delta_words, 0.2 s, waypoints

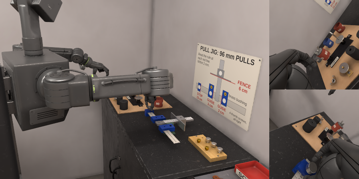R 86 480 1118, 0 100 0, -43 0 90, 20, tips 12 17 105, 13 61 106, 5 37 61, -8 34 55, -18 33 50. L -196 400 1390, 19 94 28, -94 26 -23, 53, tips 12 -6 104, 20 -72 105, 5 -72 106, -8 -34 56, -18 -33 50. Base. Camera 561, 1 33 95, 100 -2 0

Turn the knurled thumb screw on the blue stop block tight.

R right 0 tipaway 0 close 4t500504499i500496499m500500500r500500500l500500500 L right 0t500500500i500500500m500500500l500500500 B500500500
